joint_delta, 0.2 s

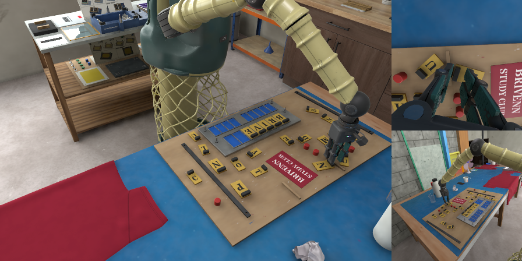R joints 120 7 4 71 -9 -49 38, 924 -269 62, 0 1 -100, -58 -81 0, 25. Torso joints 604. Base. Camera 1056 -1213 845, -50 58 -64, 76 65 0

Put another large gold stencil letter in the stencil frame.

R490500500498500508499500 B500500500
